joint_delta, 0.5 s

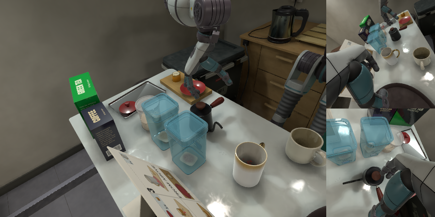R joints 92 49 -80 120 76 -100 119, 565 -131 182, -31 36 -88, 56 -68 -47, 103, tips 21 -4 153, 30 120 155, 6 120 154. L joints 71 70 -46 106 105 -76 -40, 612 349 267, 0 1 -100, -34 94 1, 35, tips 23 -20 140, 23 -96 141, 8 -54 93. Torso joints 534. Base. Camera 1008 289 618, -38 -67 -65, -80 58 -14

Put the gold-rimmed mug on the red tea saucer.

R616307372429470478627501t499499500i500499500m500501500 L500501501500501501499500 T499 B500500500
